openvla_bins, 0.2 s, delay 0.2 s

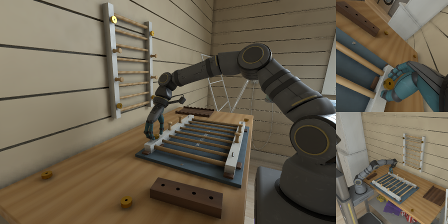R -45 89 652, 8 94 34, -67 31 -68, 36, tips 13 15 105, 20 63 105, 5 64 105. Base. Camera 309, 0 -97 -24

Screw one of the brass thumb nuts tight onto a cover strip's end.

127 128 127 129 49 107 114 128 128 128 128 128 128 128 128 128 128 128 128
